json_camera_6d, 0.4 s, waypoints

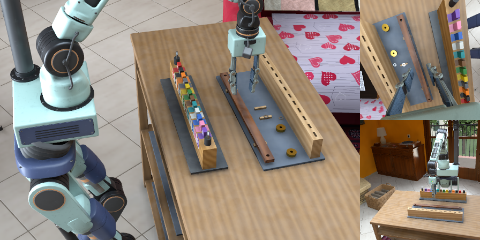R 188 -102 1730, 0 78 63, -98 12 -15, 43. Base. Camera 1169, -1 -77 -63
{"arm": {"position": [0.188, -0.102, 1.730], "rotation": [0.192, 0.616, -0.764, -0.981, 0.124, -0.147], "gripper": 0.043}, "base": [0.000, 0.000, 0.000]}

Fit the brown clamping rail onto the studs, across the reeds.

{"arm": {"position": [0.203, -0.059, 1.796], "rotation": [0.231, 0.615, -0.754, -0.973, 0.160, -0.168], "gripper": 0.043}, "base": [0.000, 0.000, 0.000]}
